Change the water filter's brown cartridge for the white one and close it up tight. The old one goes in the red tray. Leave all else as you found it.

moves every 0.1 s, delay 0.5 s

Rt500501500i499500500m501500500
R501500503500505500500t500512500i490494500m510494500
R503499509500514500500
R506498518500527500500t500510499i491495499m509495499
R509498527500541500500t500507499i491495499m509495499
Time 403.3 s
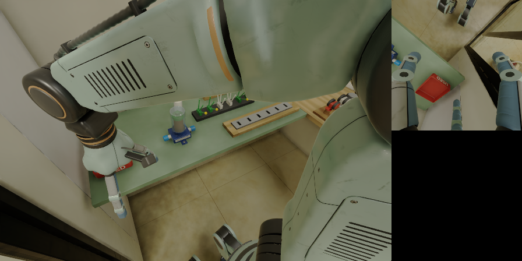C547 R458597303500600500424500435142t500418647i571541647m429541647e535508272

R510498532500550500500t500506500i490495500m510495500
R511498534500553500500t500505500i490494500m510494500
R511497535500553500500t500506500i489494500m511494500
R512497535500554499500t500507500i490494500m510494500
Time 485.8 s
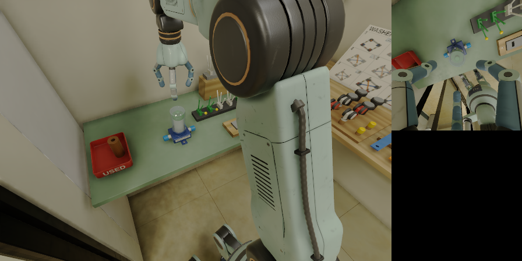C547 R484585379500600500589500454085t500449646i544525646m457526646e520519300

hold
hold
hold
hold
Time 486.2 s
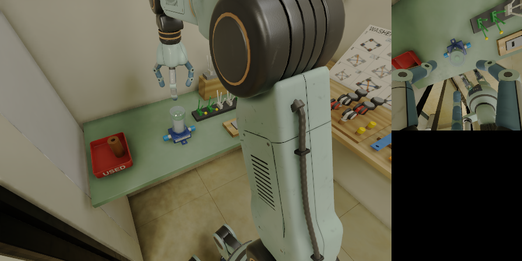C547 R484585379500600500589500454085t500449646i544525646m457526646e520519300

hold
hold
hold
hold
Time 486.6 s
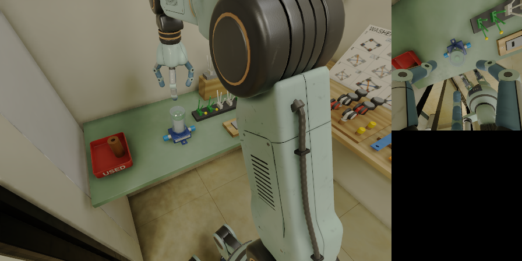C547 R484585379500600500589500454085t500449646i544525646m457526646e520519300

done
